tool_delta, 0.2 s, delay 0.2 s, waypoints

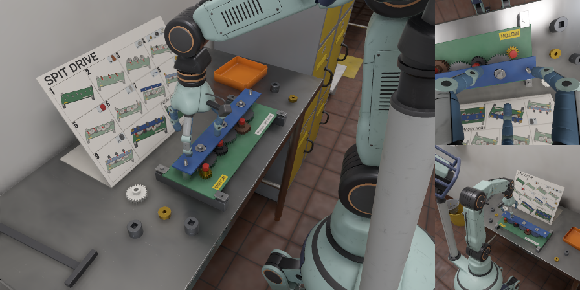R -48 509 600, 0 100 -1, -94 0 -34, 93, tips 0 -55 147, 47 27 146, -47 27 147. Base. Camera 1499, 1 67 75, 100 -1 0

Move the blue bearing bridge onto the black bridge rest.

R430428503500499574501t500500500i500500500m500500500 B499500500
